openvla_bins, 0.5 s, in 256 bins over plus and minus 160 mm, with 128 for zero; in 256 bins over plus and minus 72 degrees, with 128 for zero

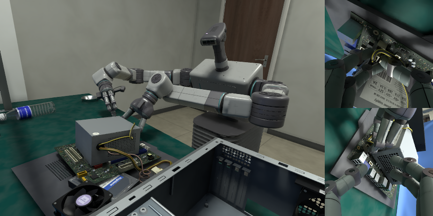R -199 15 748, 39 68 -62, 1 -67 -74, 34, tips 0 -26 145, 12 25 146, -12 25 146. L -141 91 691, -57 80 -18, 81 51 -28, 0, tips 0 10 145, 12 -15 148, -12 1 144. Camera 355, 5 -95 -31

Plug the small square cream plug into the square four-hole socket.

128 128 128 128 128 128 69 128 128 128 128 128 128 128 128 128 128 129 128 130 128 127 0 128 121 124 128 134 125 128 133 125
